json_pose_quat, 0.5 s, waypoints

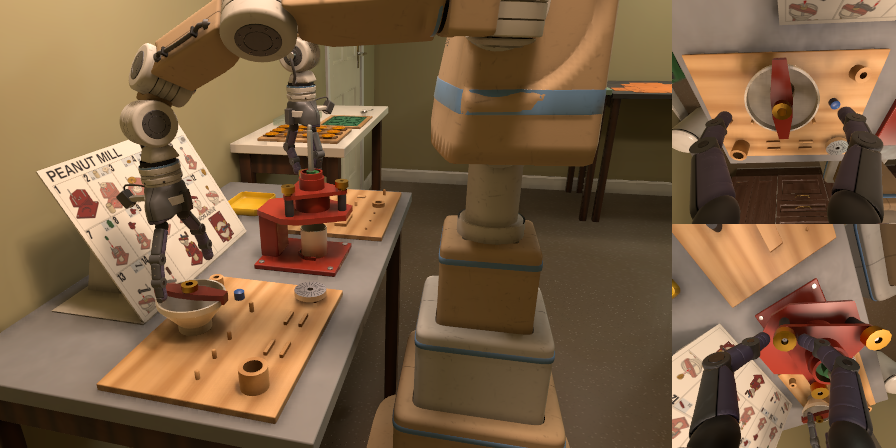R 392 -43 183, 0 0 -100, -83 55 0, 32, tips 0 -25 146, 0 24 146. L 480 322 113, -11 0 -99, -1 -100 0, 126, tips 0 72 146, 0 -71 147. Base. Camera 65 969 478, 23 -90 -37, -97 -24 -2
{"right": {"position": [0.392, -0.043, 0.183], "rotation": [0.000, -0.473, 0.881, 0.001], "gripper": 0.032, "thumb": [0.000, -0.025, 0.146], "index": [0.000, 0.024, 0.146]}, "left": {"position": [0.480, 0.322, 0.113], "rotation": [0.001, -0.999, 0.005, 0.054], "gripper": 0.126, "thumb": [0.000, 0.072, 0.146], "index": [0.000, -0.071, 0.147]}, "base": [0.000, 0.000, 0.000]}

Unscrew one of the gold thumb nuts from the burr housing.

{"right": {"position": [0.392, -0.043, 0.182], "rotation": [-0.001, -0.489, 0.872, 0.000], "gripper": 0.022, "thumb": [0.000, -0.016, 0.146], "index": [0.000, 0.023, 0.147]}, "left": {"index": [0.000, -0.072, 0.147]}}
